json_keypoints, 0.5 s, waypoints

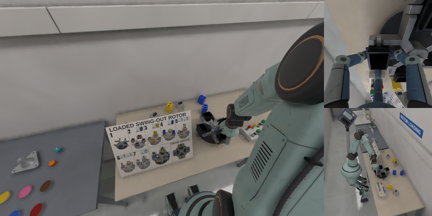R 260 -259 92, 2 -21 -98, 87 -48 12, 46, tips 0 -31 146, 28 17 146, -26 16 146. Base. Camera 51 188 683, 66 -18 -73, -27 -96 0
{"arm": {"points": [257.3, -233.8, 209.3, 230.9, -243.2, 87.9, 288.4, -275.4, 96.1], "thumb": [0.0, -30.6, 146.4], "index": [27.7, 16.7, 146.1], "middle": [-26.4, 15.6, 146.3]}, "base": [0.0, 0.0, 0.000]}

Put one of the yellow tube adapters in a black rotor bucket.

{"arm": {"points": [257.2, -233.8, 209.3, 222.3, -238.4, 86.7, 296.9, -280.1, 97.4], "thumb": [0.0, -41.1, 146.4], "index": [35.5, 20.8, 146.3], "middle": [-36.2, 21.0, 146.5]}}
